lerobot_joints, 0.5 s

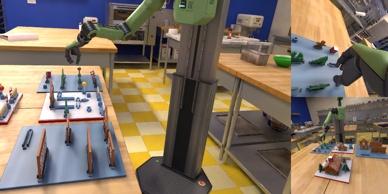R joints 4 42 97 -98 66, 412 -508 128, -18 -12 -98, 32 -95 5, 23, tips 15 28 124, 24 65 125, 6 66 126, -10 40 66. Torso joints 901. Base. Camera 1276 591 471, -77 -53 -36, -59 80 8
{"j1.pos": 3.9, "j2.pos": 41.5, "j3.pos": 97.3, "j4.pos": -97.6, "j5.pos": 66.0, "grip.pos": 23, "thumb_x.pos": 14.8, "thumb_y.pos": 28.2, "thumb_z.pos": 124.4, "index_x.pos": 23.9, "index_y.pos": 65.5, "index_z.pos": 125.0, "middle_x.pos": 6.2, "middle_y.pos": 65.9, "middle_z.pos": 125.7, "ring_x.pos": -9.8, "ring_y.pos": 39.9, "ring_z.pos": 65.9, "t1.pos": 900.6, "forward.pos": 0.0, "left.pos": 0.0, "turn_left.pos": 0.0}

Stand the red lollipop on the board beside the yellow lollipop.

{"j1.pos": 4.0, "j2.pos": 41.3, "j3.pos": 97.2, "j4.pos": -97.6, "j5.pos": 65.9, "grip.pos": 23, "thumb_x.pos": 14.8, "thumb_y.pos": 27.8, "thumb_z.pos": 124.4, "index_x.pos": 23.8, "index_y.pos": 65.5, "index_z.pos": 125.0, "middle_x.pos": 6.1, "middle_y.pos": 66.0, "middle_z.pos": 125.7, "ring_x.pos": -9.8, "ring_y.pos": 39.9, "ring_z.pos": 65.3, "t1.pos": 900.6, "forward.pos": 0.0, "left.pos": 0.0, "turn_left.pos": -7.3}
